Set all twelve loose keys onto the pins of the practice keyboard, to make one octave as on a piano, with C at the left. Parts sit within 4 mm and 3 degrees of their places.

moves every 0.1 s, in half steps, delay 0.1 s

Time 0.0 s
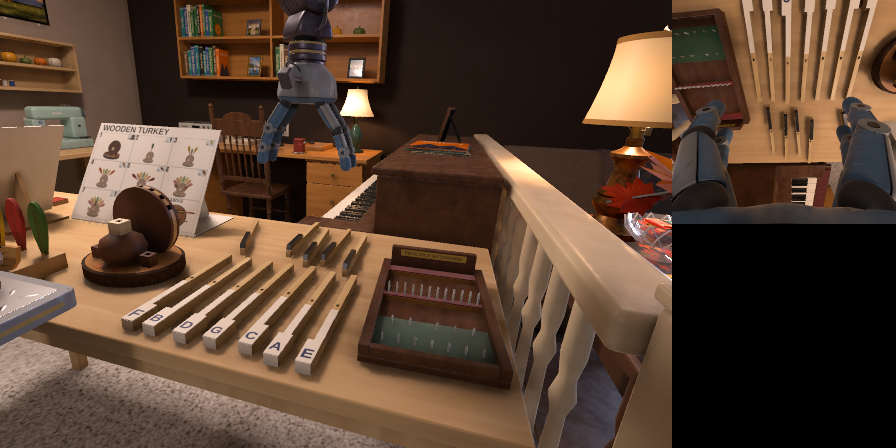C518 R486525408501600500404501529126t518426647i518574647m482574647r482426647e415415365

hold
R494492490t500504500i500496500m500496500r500504500
R485480472t500507500i500493500m500493500r500507500
R475464449t500510500i500491500m500491500r500509500
R469452432t500510500i500490500m500490500r500510500
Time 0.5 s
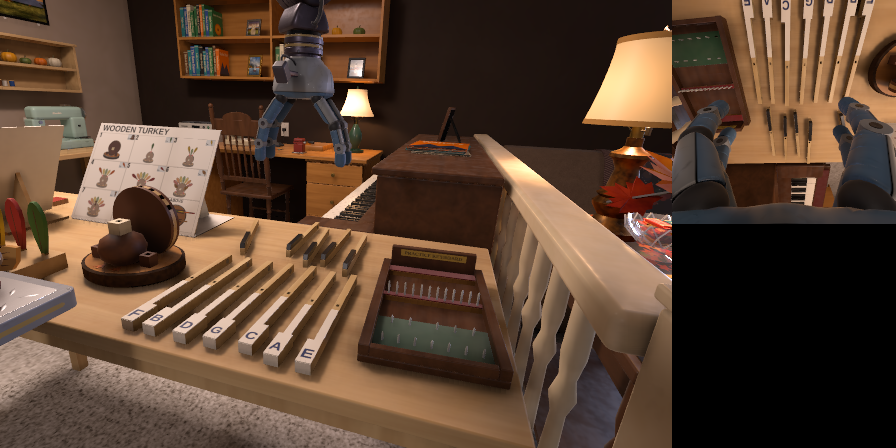C518 R484523405501600500404501529120t518432647i518568647m482568647r482432647e413414363

R463444422t500508500i500490500m500490500r500510500
R462444420499502503500t500506500i500490500m500490500r500510500
R467452431t500505500i500489500m500489500r500511500
R474462448t500506500i500489500m500489500r500511500
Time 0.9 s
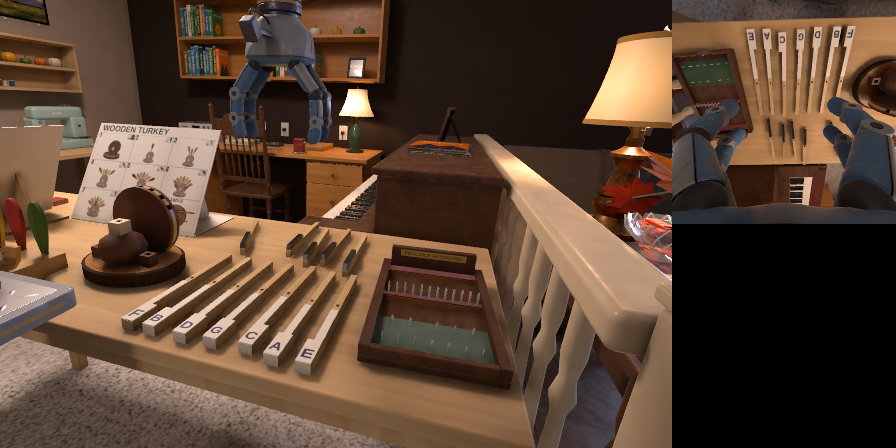C518 R476512389500600500405500530097t518443647i518555647m482555647r482445647e400408353

R485476469t500507500i500489500m500489500r500511500
R494490487t500507500i500489500m500489500r500511500
Rt500508500i500489500m500489500r500511500
Rt500508500i500489500m500489500r500511500
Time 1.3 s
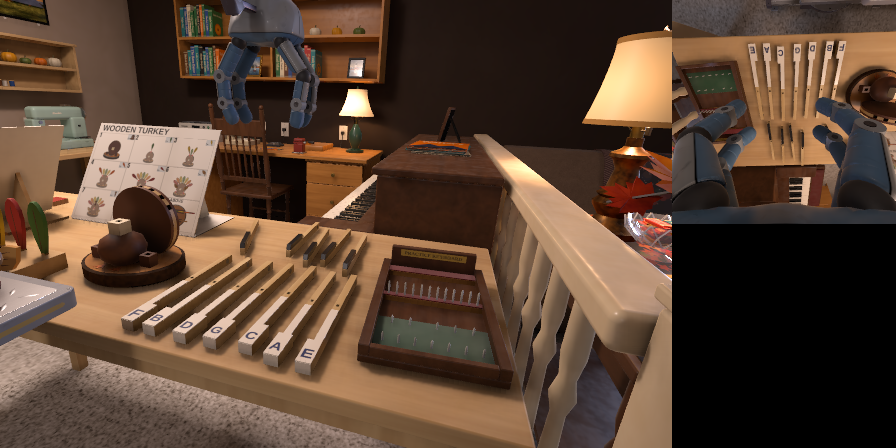C518 R474507383500600500405500530075t518451647i518542647m482542647r482458647e394407349

R500500500t500509500i500489500m500489500r500511500
R500502500t500508500i500489500m500489500r500511500
R500508500t500509500i500494500m500494500r500506500e499508503
R501518502t500510500i500494500m500494500r500506500e499518503
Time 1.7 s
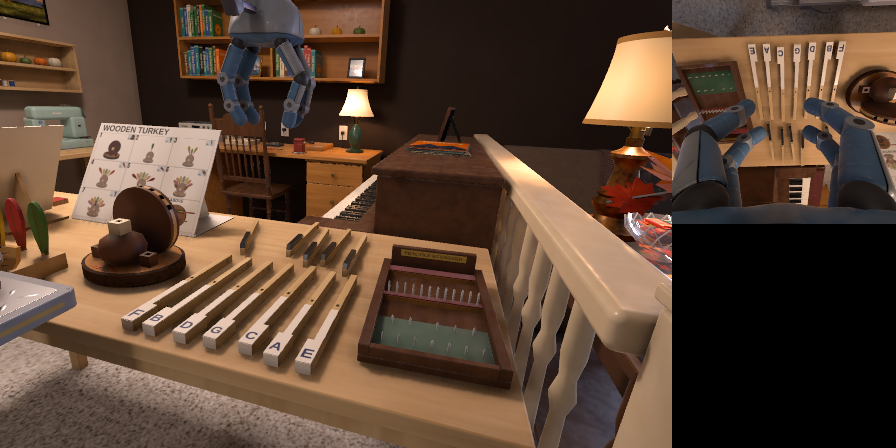C518 R474508383500600500405500530051t518462647i518529647m482529647r482471647e394407349

R501526502t500511500e499526506
R501534502t500503499i500494499m500494499r500506499e497534507
R501544502t500511496i500482494m500482494r500518494e498540508
R501552502t500503500i500500499m500500499r500500499e499544510
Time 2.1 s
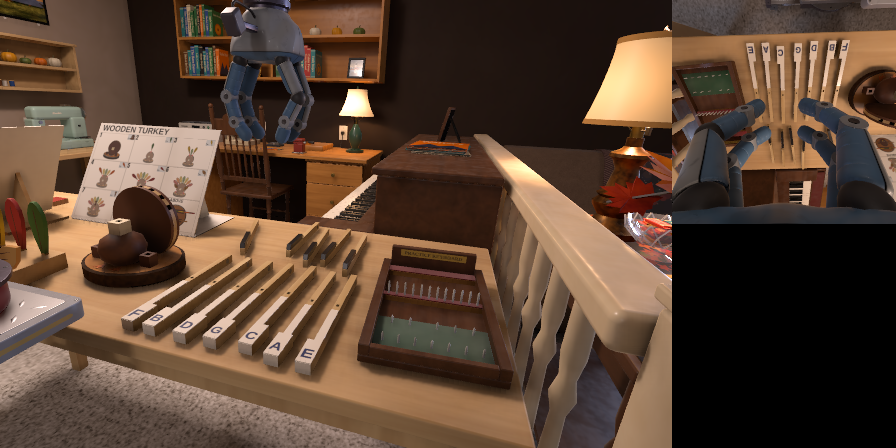C518 R474514384500600500405500530035t518472646i518523646m482523646r482477646e394412350

R500554500t500505500i500496499m500496499r500504499e501544509
R500552500t500499502i500509503m500509503r500491503e500544507
R499546498e497542507
R499542498e496542505
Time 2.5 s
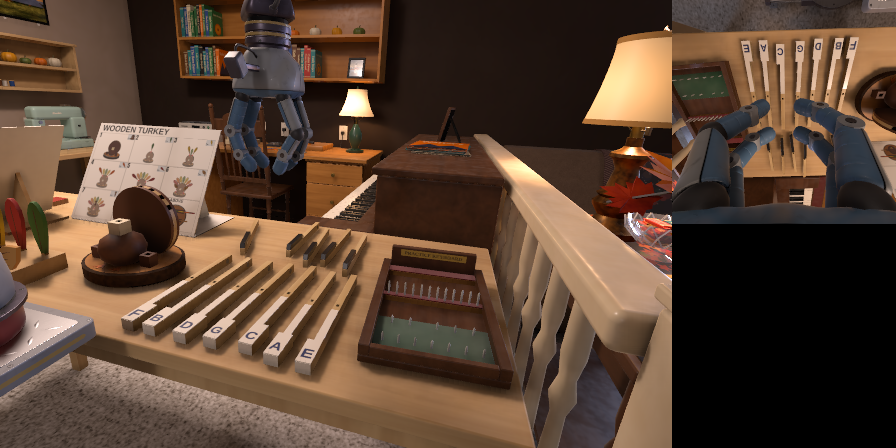C518 R474525384500600500405500530028t518477646i518520646m482520646r482480646e394421352

R500542500i500502500m500502500r500498500e496542505
R500544500e498544504
R500546500e498544504
R500544500e498544504
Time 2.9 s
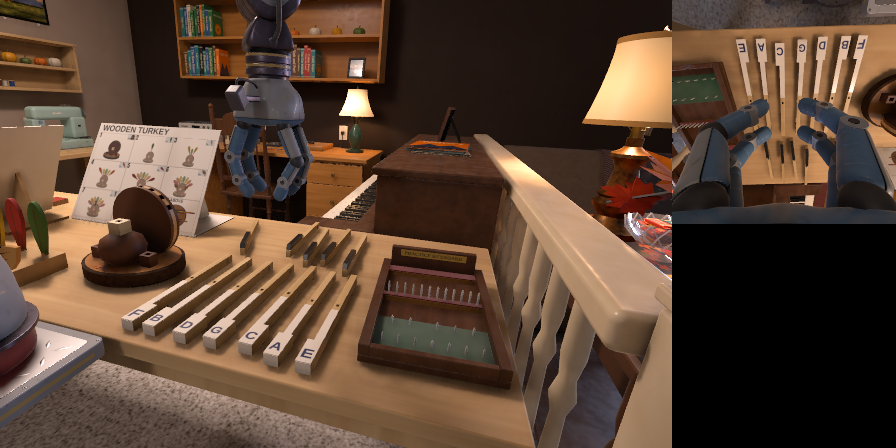C518 R474534383500600500405500530032t518476647i518524647m482524647r482476647e394430353

R500544500e498544504
R499542498e497544502
R499544498e498544501
R500542500e498544501
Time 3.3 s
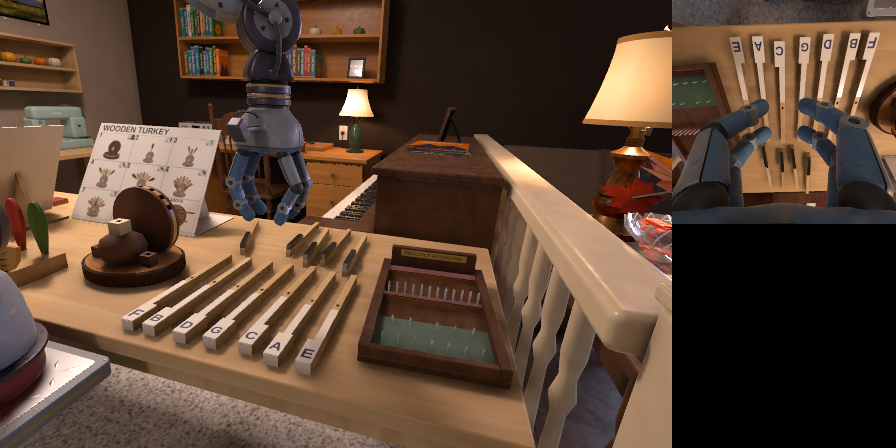C518 R474543383500600500405500530032t518476647i518524646m482524646r482476646e393439354

R500546500e498544501
R499546498e500544500
R499544498e499544498
R500544500e499544498
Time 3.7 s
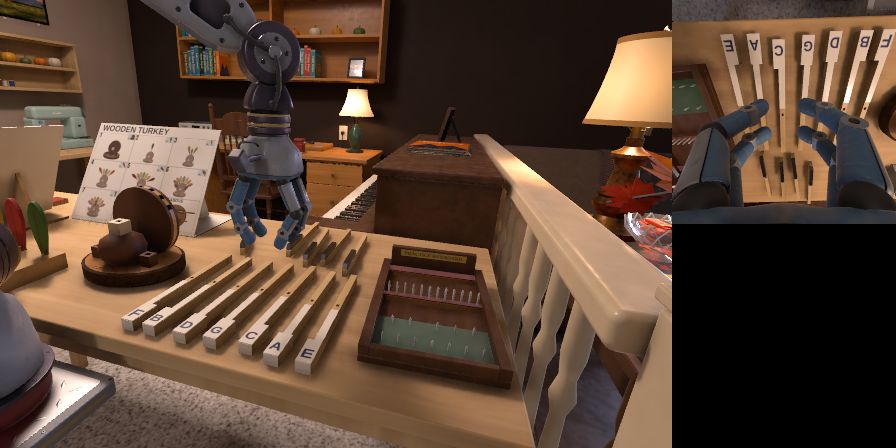C518 R474553383500600500405500530032t518476647i518524646m482524646r482476646e393448354

R500544500e499544498
R500544500e499544498
R499544498e499544498
R500544500e501544497
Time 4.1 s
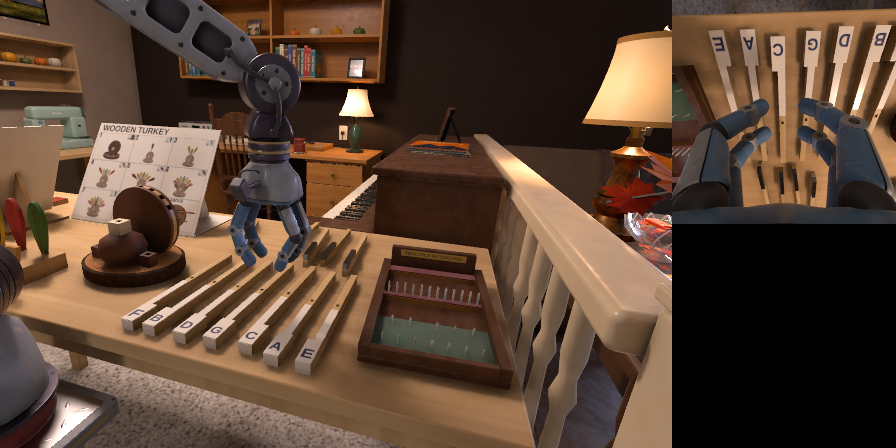C518 R474562383500600500405500530032t518476647i518524646m482524646r482476646e393457354

R500542500e500544496
R500542500e500544496
R500542500e500544496
R500538500e499544494
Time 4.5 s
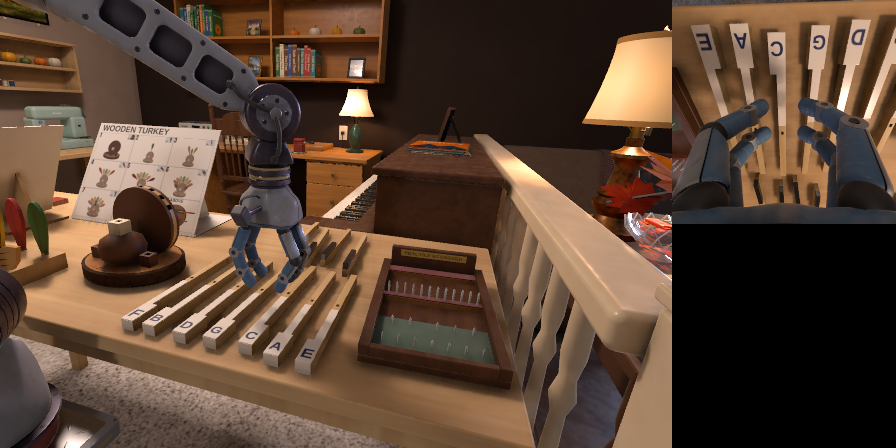C518 R473570383500600500405500530032t518476647i518524646m482524646r482476646e393466353

R500530500e496542493
R501520502e497530495
R501510502e499514498
hold
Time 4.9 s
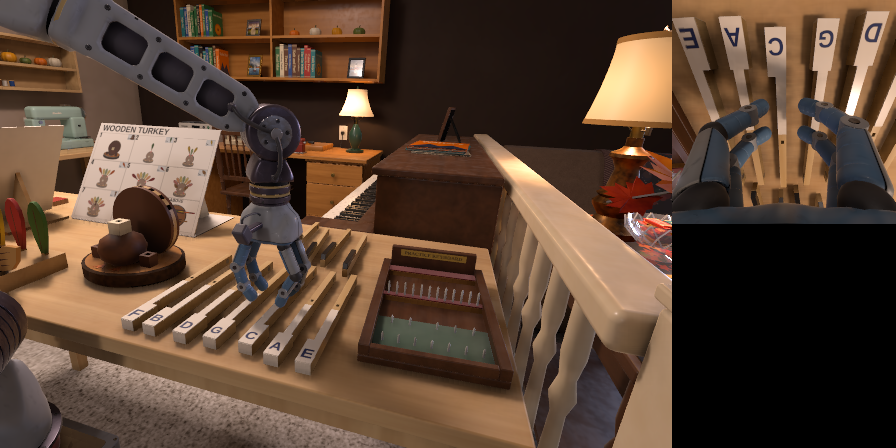C518 R474576383500600500405500530032t518476647i518524646m482524646r482476646e393475352

hold
R499516498t500503500i500498500m500498500r500502500
R499530498502500499500t500506500i500495500m500495500r500505500
R499536498t500506500
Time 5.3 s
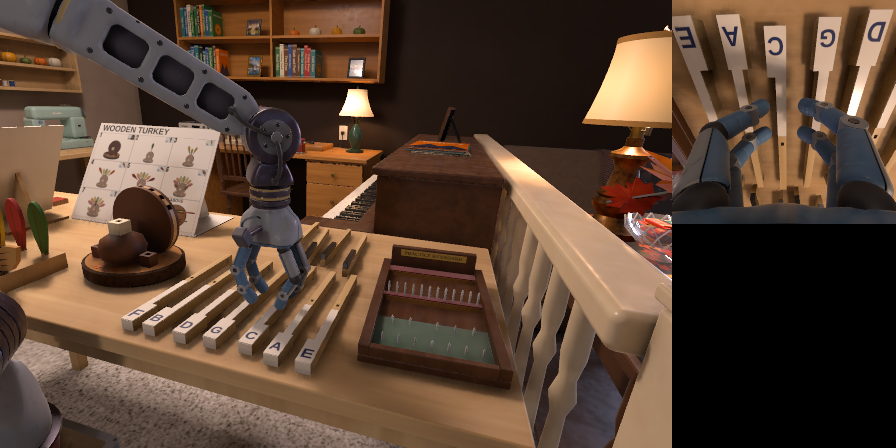C518 R473578383500600500405500530029t518478647i518523646m482523646r482477646e393475352

R499532498t500506500i500495500m500495500r500505500
R499524498t500506500i500495500m500495500r500505500
R500516500t500506500i500495500m500495500r500505500
R500508500t500506500i500495500m500495500r500505500
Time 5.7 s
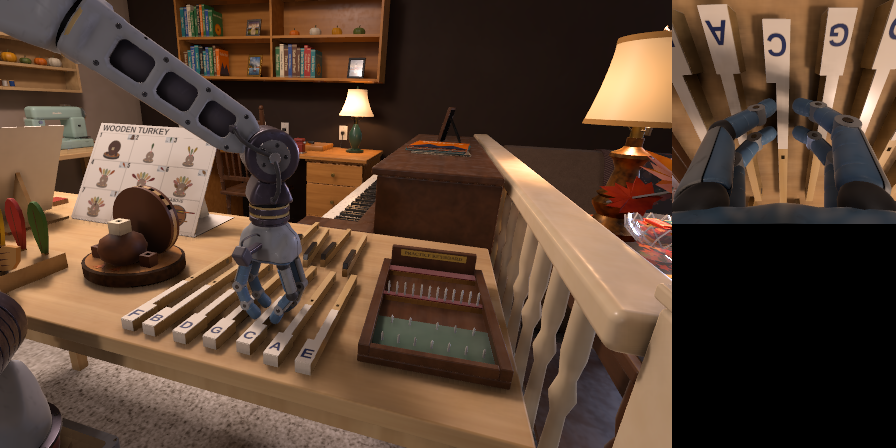C518 R473584383500600500405500530015t518486647i518517647m482517647r482483647e395475353

Rt500506500i500495500m500495500r500505500
Rt500501499i500500499m500495500r500505500
Rt500503498i500498499m500499499r500501499
Rt500507497i500491497m500493497r500507497
Rt500512495i500485494m500487494r500513494
Rt500513495i500481493m500483493r500516493
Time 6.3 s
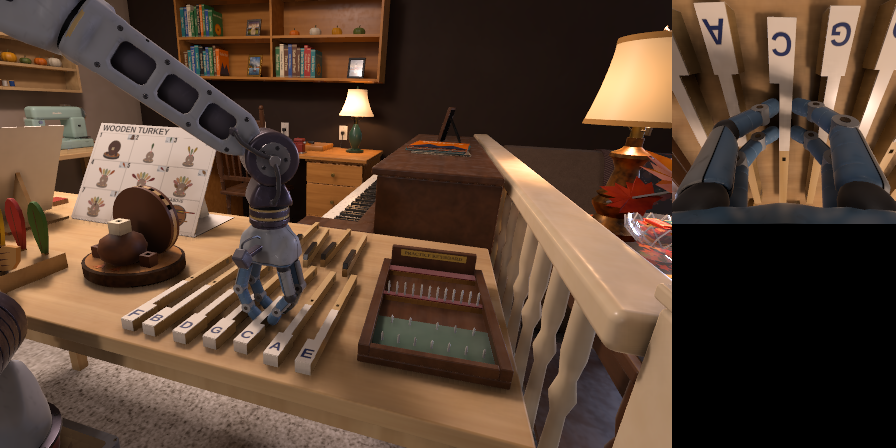C518 R473584383500600500405500530009t518490647i518515647m482513646r482488646e396475353

hold
R500498500
R500484500m500484493
R502464499
R504436500500498500500
R514416500
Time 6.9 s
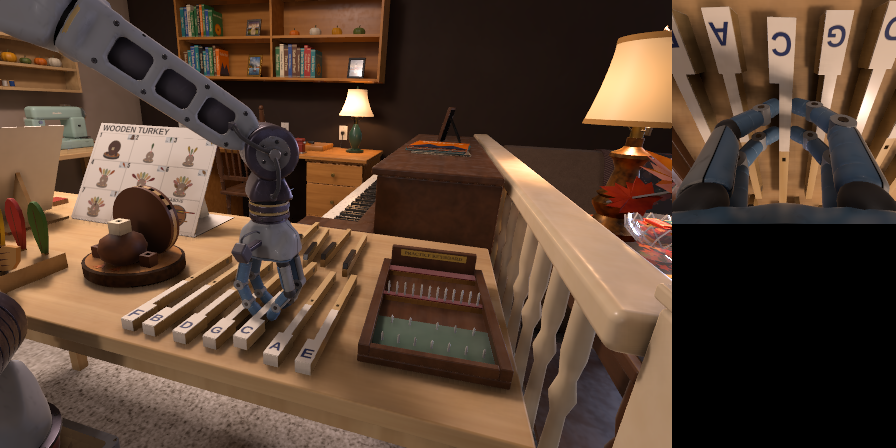C518 R473581383500600500405500530008t518490647i518514647m482512646r482488646e394475353

R539414502500498500500
R567428501501496502500
R591456498501494502500
R605480498
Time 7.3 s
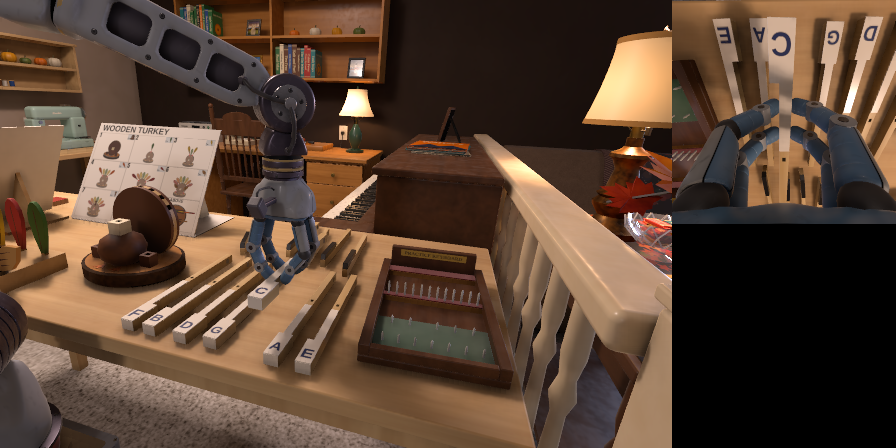C518 R481565383500600500404500528008t518490647i518514647m482512646r482488646e395475353

R610498499500496500500
R610502499499494498500
R606506500
R599512500501496497500
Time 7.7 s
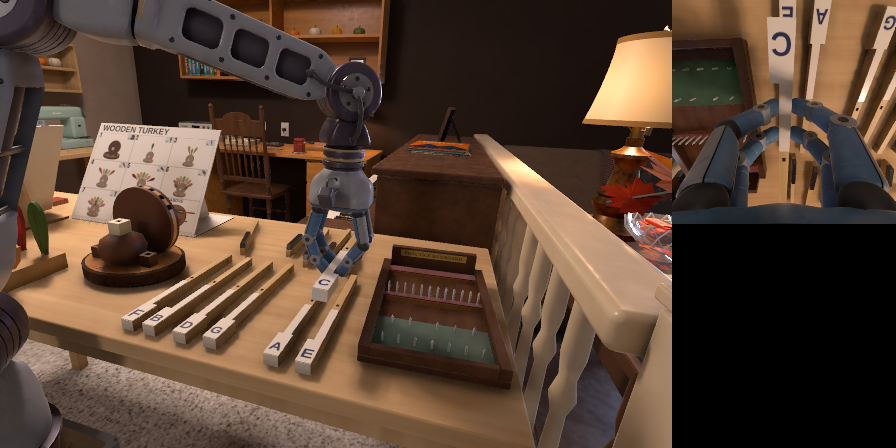C518 R503562383499600500403499524008t518490647i518514647m482512646r482488646e414480357

R573522499
R547528499
R521518499
R507508500500500500500
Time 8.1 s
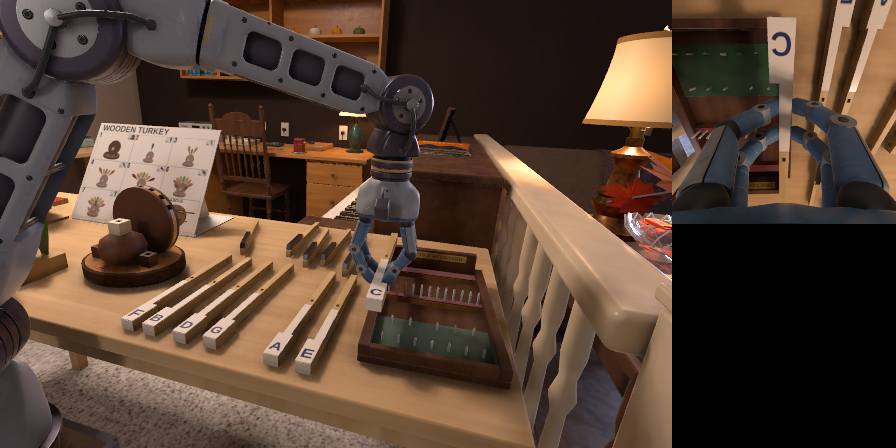C518 R518566383500600500403500523008t518490647i518514647m482512646r482488646e428487359

hold
hold
R502510496501498497500
R506522491501494497500
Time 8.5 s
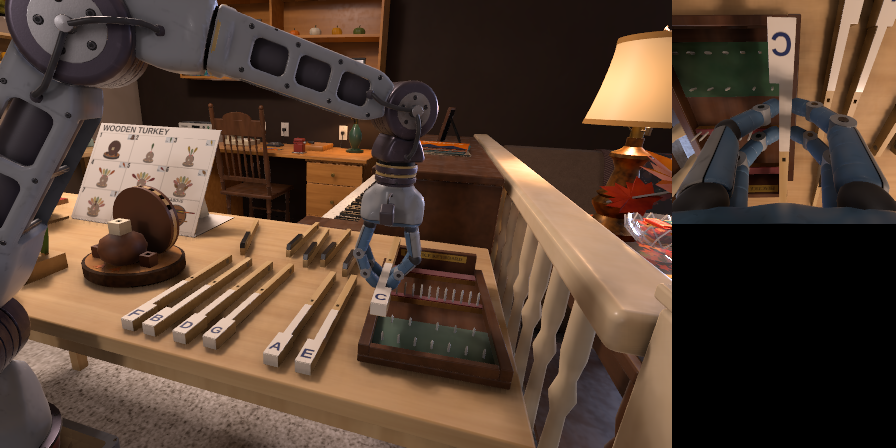C518 R519567383500600500403500523008t518490647i518514647m482512646r482488646e429488360

R505524492
R501520497
R500516500
R500518500
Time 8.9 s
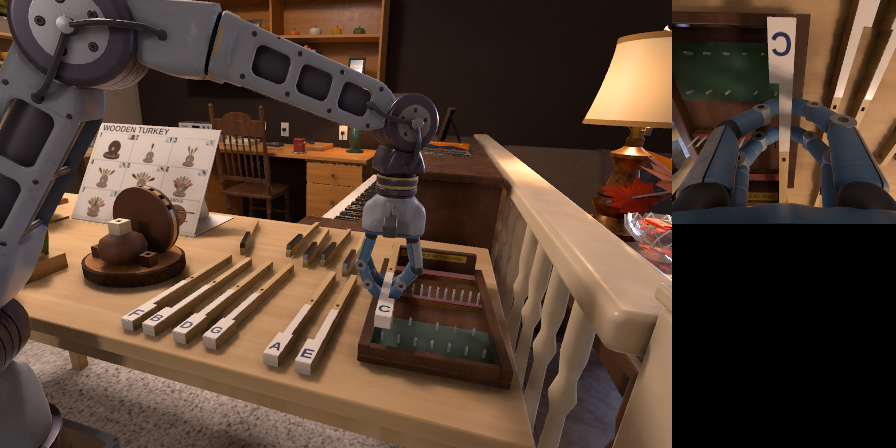C518 R520571382501600500402501520008t518490647i518514647m482512646r482488646e430488359

R500522500
R500524500
R500522500
R500516500500500500500
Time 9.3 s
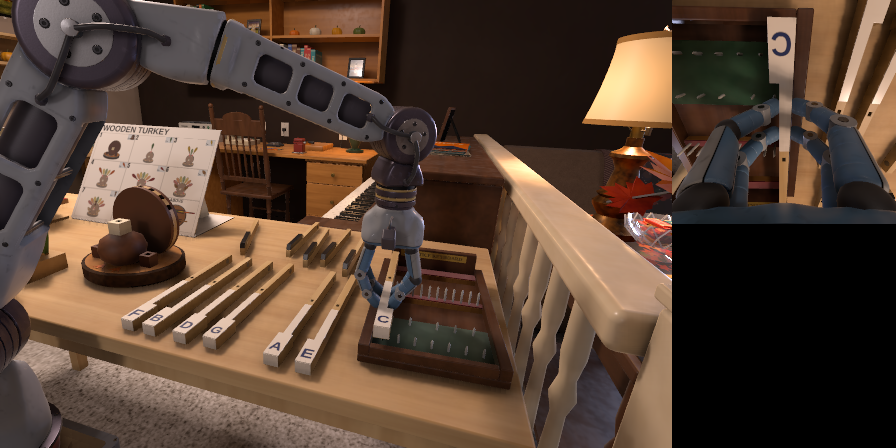C518 R520576382501600500402501520008t518490647i518514647m482512646r482488646e431488359

R500508500
hold
hold
R500506500t500506497i500491496m500492497r500507497
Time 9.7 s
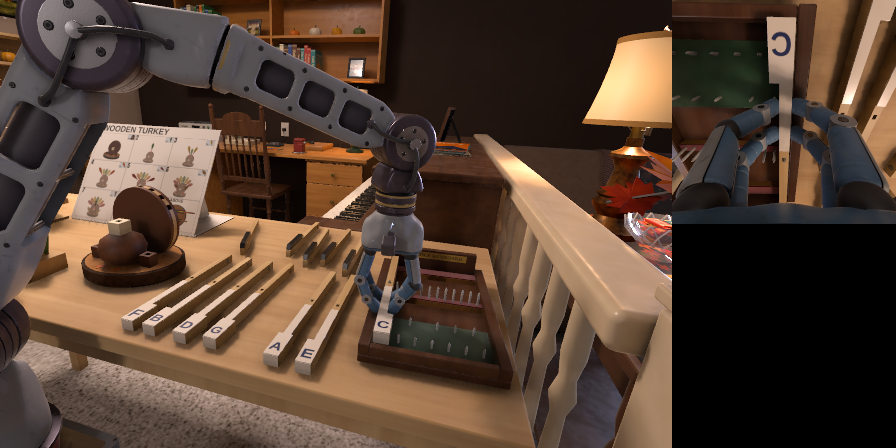C518 R520577382501600500402501520008t518490647i518514647m482512646r482488646e431489360

Rt500500499i500499500m500499500r500501500
Rt500499500i500501500m500501500r500499500
hold
Rt500500499i500502500m500501500r500500499
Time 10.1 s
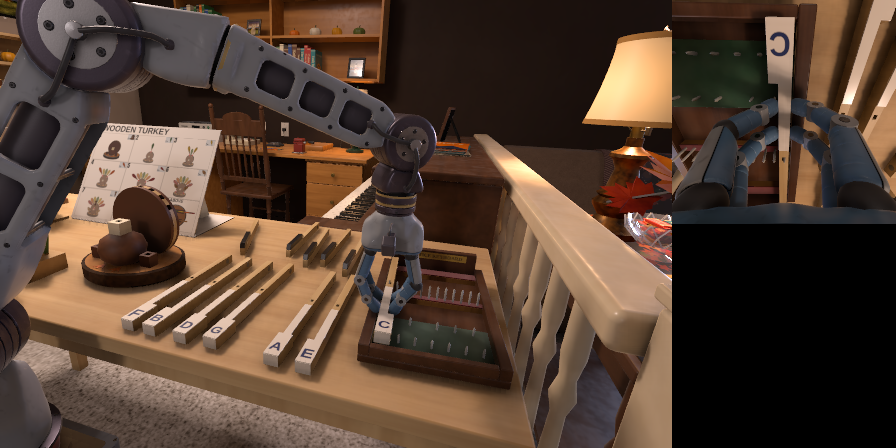C518 R520578382501600500402501520010t518488647i518514646m482513646r482486647e431489360

Rt500499500m500502500r500499500
Rt500495500i500506501m500506500r500495500
Rt500493500i500507501m500507501r500495500
Rt500496500i500508502m500508501r500497500
Rm500507501
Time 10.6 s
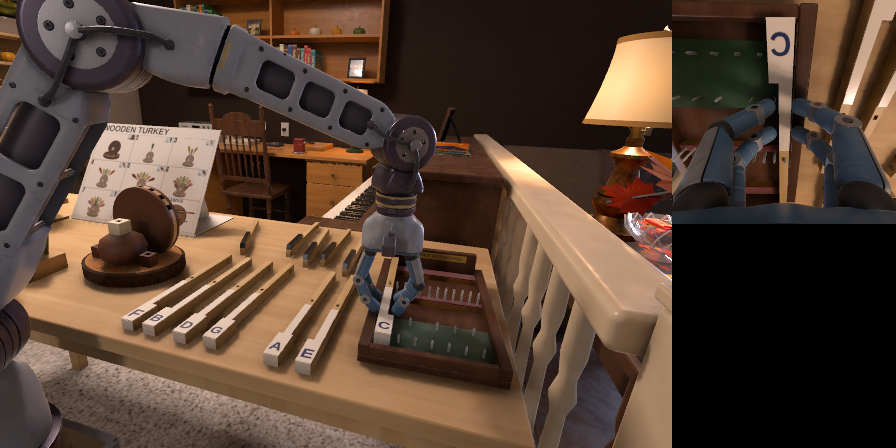C518 R521578381501600500402501520019t518482647i518517646m482517646r482482646e431489360

Ri500507502r500501500
Ri500507502m500505501
Ri500507502
Ri500507502
Rm500502501
R496492500t500496500i500512502m500507502r500495501
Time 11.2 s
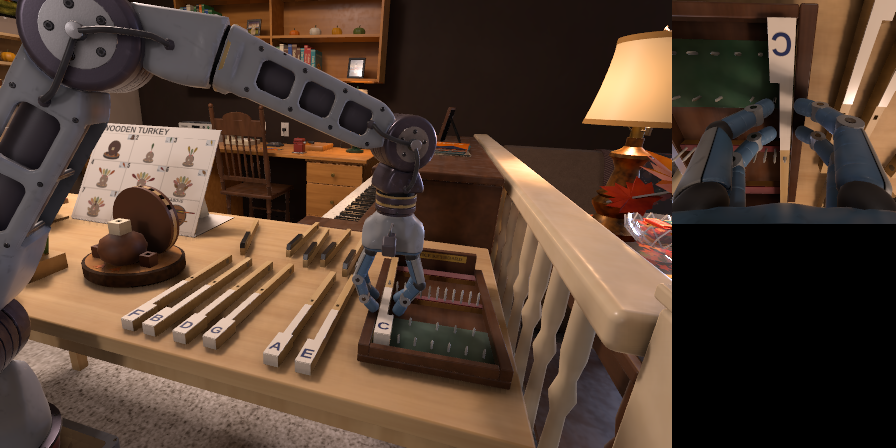C518 R521578381501600500402501520021t518482647i518519646m482521646r482483646e431489360

R494468499t500494499i500515501m500509501r500493500
R475448494500502500500i500509500m500505500r500494500
R443442481t500497500i500498499m500499499
R430458478500504500500i500493499m500496499
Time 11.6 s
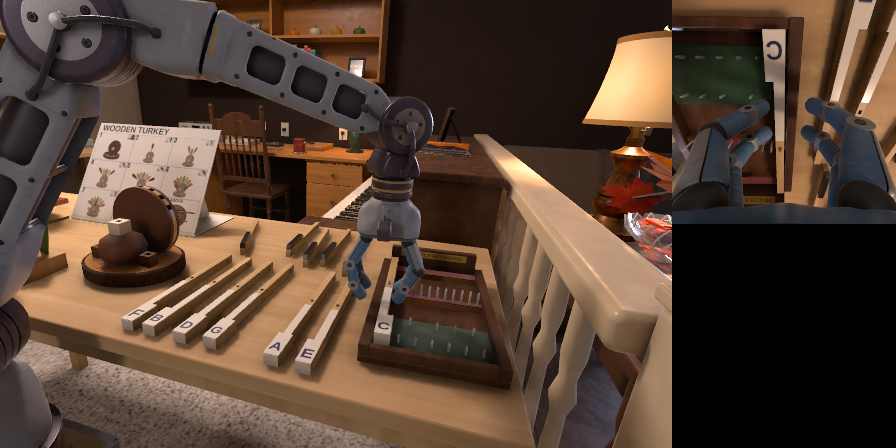C518 R517571381501600500402501521039t518476646i518532647m482528647r482477647e428487359

R447480483500506500500
R451508486499506503500i500496500
R432528479499506503500
R429542476
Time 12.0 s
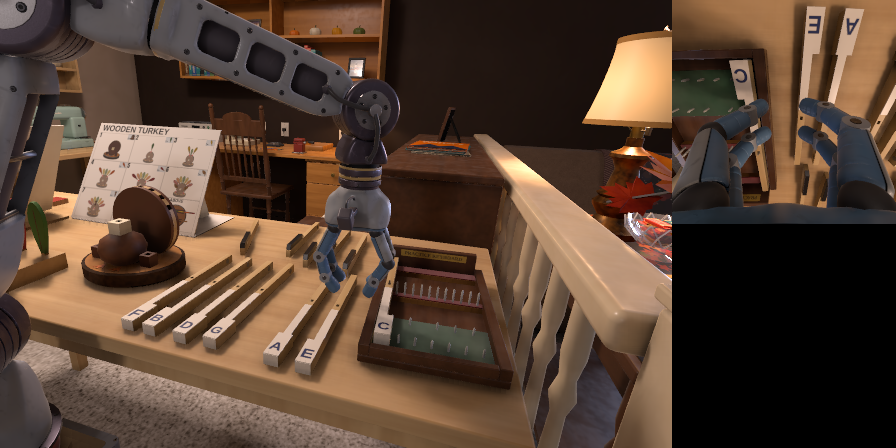C518 R505568377500600500403500524033t518476647i518525646m482525646r482476647e416481356

R453548485500504500500
R480540494
R493520497
hold
